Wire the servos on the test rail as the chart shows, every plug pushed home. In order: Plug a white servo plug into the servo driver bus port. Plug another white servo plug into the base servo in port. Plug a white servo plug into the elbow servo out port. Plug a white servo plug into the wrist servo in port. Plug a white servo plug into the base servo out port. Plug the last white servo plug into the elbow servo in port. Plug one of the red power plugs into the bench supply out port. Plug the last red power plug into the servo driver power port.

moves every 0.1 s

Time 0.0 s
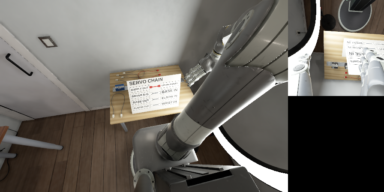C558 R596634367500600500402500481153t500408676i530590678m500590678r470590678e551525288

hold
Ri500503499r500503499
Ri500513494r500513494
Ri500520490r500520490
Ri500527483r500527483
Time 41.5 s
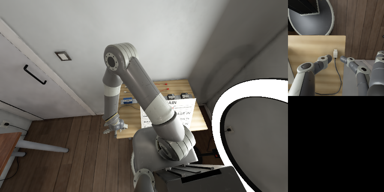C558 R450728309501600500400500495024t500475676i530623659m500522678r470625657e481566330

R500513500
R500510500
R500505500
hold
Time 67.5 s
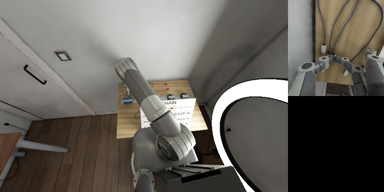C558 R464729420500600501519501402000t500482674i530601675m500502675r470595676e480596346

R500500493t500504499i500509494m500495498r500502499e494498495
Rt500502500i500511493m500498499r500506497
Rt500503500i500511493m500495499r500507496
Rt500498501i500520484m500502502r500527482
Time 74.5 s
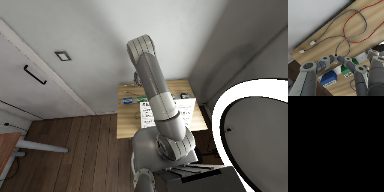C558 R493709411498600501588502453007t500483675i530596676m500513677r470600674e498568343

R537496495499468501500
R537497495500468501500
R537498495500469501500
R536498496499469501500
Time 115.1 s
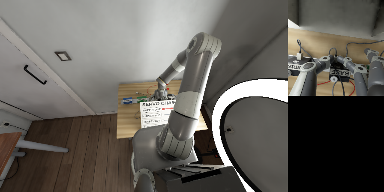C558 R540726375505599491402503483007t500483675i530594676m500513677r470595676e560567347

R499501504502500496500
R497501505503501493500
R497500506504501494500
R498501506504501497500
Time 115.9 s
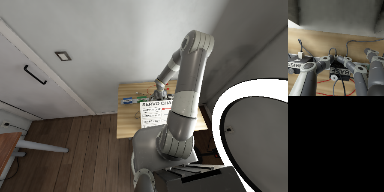C558 R539726376509600496401508486007t500483675i530594676m500513677r470595676e552565348

hold
R499501507501500500500
hold
hold
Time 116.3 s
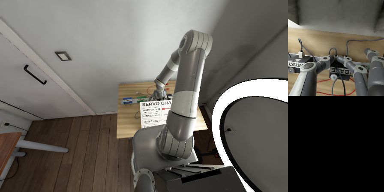C558 R539726376510599496401509486007t500483675i530594676m500513677r470595676e551565348

hold
hold
R500501504
R500501501t500515493i500506497m500477489r500505498
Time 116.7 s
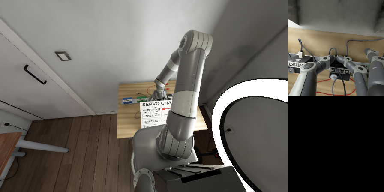C558 R539726376510599497401509486007t500483675i530594676m500513677r470595676e551565348

Rt500506497i500516491m500491496r500518490
R500500502t500498500i500525484m500503500r500522487
R500500502500500502500t500497500i500519488m500506501r500520486
R501500501500500504500i500512491m500506501r500515489
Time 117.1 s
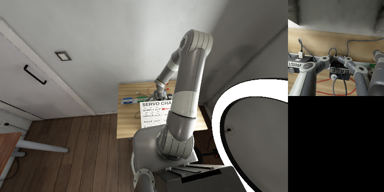C558 R539726376509600497401509486010t500481676i530613665m500514677r470612667e553565347

R501501500501500508500t500497500i500507495m500506501r500507495
R501502500501500512500t500498501i500506496r500508493
R501503499501500516500i500504497m500504501r500510492
R503503498501500518500r500513489e562518481
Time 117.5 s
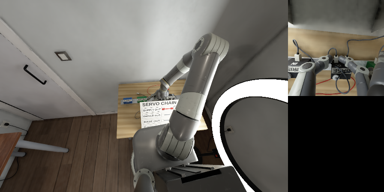C558 R540726375493600498401493487016t500478676i530625657m500518677r470615664e570568343

R503503498501500517500t500501500m500504502r500516487
R503502499501501514500i500503497r500505495
R502502499501501510500r500499501
R502501499501500506500r500498502
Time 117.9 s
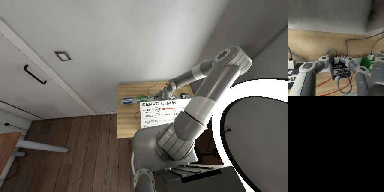C558 R541727375473596499405473488018t500479676i530622660m500520679r470625657e591576335

R500501499500500503500m500499500r500501499
Rr500501499
hold
R500500500t500505500i500503497m500494500r500501499
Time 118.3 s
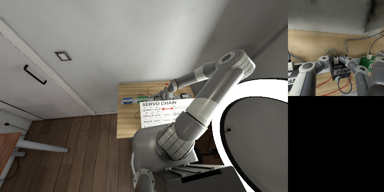C558 R541727375470595499405470488018t500479676i530622659m500520679r470624658e594578333

Rt500506500m500493500
Rm500493499
Rt500504498i500503497m500492497
Rt500512495i500500499m500480491r500499501
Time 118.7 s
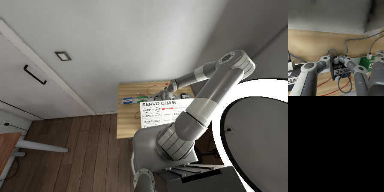C558 R541727375470595499405470488012t500482677i530621660m500517680r470623659e594578333

Rt500519491i500496503m500470485r500495504
Rt500521490i500494505m500467483r500491507
Ri500494504r500492507
Rt500520491i500496503r500492506
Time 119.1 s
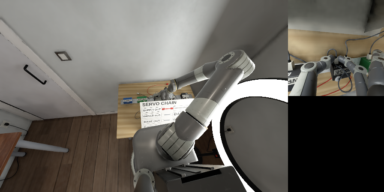C558 R541727375470595499405470488008t500484675i530613667m500515679r470615665e594578333

Ri500496502r500492505
Ri500494504r500495503
hold
Ri500494503r500504498
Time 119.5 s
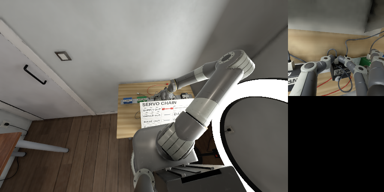C558 R541727375470595499405470488008t500484675i530607671m500515679r470603673e594578333

R500500501500502500500
R499500501500504500500
R499500503i500495502
R500500505i500494503r500499500
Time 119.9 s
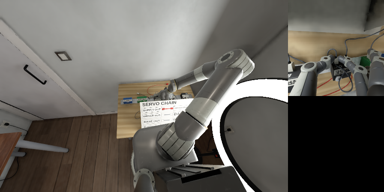C558 R541727375470595500405470491008t500484675i530601673m500515678r470608670e593577334

R500500507
R499500508i500496502r500497501
R499500508r500495503
R500499509r500494503
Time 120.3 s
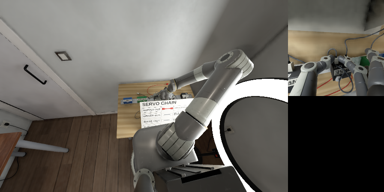C558 R540727376470595499405470491008t500484675i530596676m500515678r470604672e593578334

Rr500494503
hold
Rr500496502
hold
R500499508
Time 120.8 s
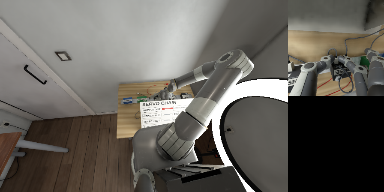C558 R540727376470595499405470491008t500484675i530595676m500515678r470597676e593578335

R500500504
R501500501
R501499499
R501499498
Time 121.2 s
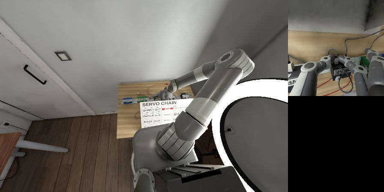C558 R541727375470595500405470491008t500484675i530595676m500515678r470596676e593577333

hold
hold
R501500500t500518492i500502499m500470485r500502499
R501500501t500509496i500514492m500483492r500513493
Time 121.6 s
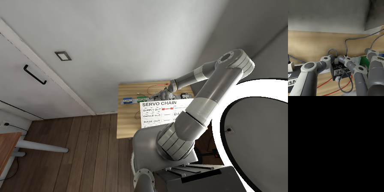C558 R541727375470595500405470491008t500484675i530596676m500515678r470597676e593577334

Rt500499499i500520488m500497498r500522486
R501499501t500495501i500521487m500503500r500520487
R502495500i500518487r500515489
R502491500t500494500m500504499r500510492
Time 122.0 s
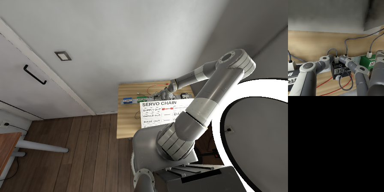C558 R541726375470595500405470491016t500480676i530621660m500519679r470621661e594577333

R502486499t500496500
R502483498m500502500
R500485499500501500500
R498487502500502500500
